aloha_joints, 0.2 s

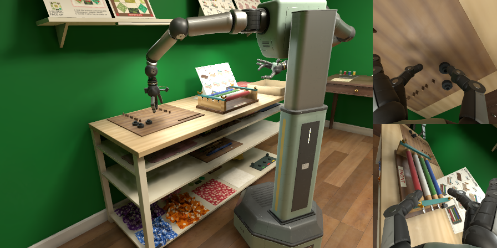R joints 46 73 -84 110 -4 31 93, 472 -149 226, 27 93 -26, 70 -1 71, 52, tips 0 -35 145, 23 102 129, 0 34 146, -23 103 129. L joints 88 84 -122 70 -57 12 56, 361 693 95, 1 -2 -100, -92 39 -2, 50, tips 0 35 145, 23 -102 129, 0 -33 147, -23 -101 131. Torso joints 849. Base. Camera -1069 953 503, 90 -29 -34, -32 -95 -5
[1.544, 1.460, -2.130, 1.214, -0.999, 0.209, 0.979, 0.40, 0.000, 0.035, 0.145, 0.023, -0.102, 0.129, 0.000, -0.033, 0.147, -0.023, -0.101, 0.131, 0.802, 1.273, -1.464, 1.926, -0.074, 0.533, 1.623, 0.41, 0.000, -0.035, 0.145, 0.023, 0.102, 0.129, 0.000, 0.034, 0.146, -0.023, 0.103, 0.129, 0.849, 0.000, 0.000, 0.000]

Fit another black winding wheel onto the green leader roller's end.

[1.459, 1.410, -2.129, 1.043, -0.950, 0.309, 1.124, 0.40, 0.000, 0.035, 0.145, 0.023, -0.102, 0.129, 0.000, -0.033, 0.147, -0.023, -0.103, 0.129, 0.802, 1.273, -1.465, 1.924, -0.074, 0.535, 1.622, 0.41, 0.000, -0.035, 0.145, 0.023, 0.103, 0.128, 0.000, 0.034, 0.146, -0.023, 0.103, 0.129, 0.849, 0.000, 0.000, 0.000]
